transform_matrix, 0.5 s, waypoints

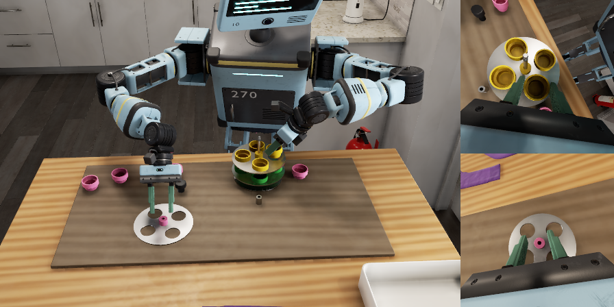R 685 -225 69, 65 11 -75, 17 -99 0, 40. L 426 72 127, -26 -50 -83, -89 45 1, 49. Base. Camera 1614 88 920, -82 -10 -57, -12 99 -1
right matrix: 0.740 0.167 0.652 0.685 0.123 -0.986 0.113 -0.225 0.662 -0.003 -0.750 0.069; gripper: 0.040
left matrix: -0.365 -0.895 -0.257 0.426 -0.742 0.446 -0.500 0.072 0.562 0.009 -0.827 0.127; gripper: 0.049
base: 0.000 0.000 0.000

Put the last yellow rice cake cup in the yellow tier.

right matrix: 0.740 0.167 0.652 0.685 0.123 -0.986 0.112 -0.224 0.662 -0.003 -0.750 0.069
left matrix: -0.332 -0.894 -0.301 0.428 -0.679 0.448 -0.581 0.075 0.654 0.011 -0.756 0.110; gripper: 0.046
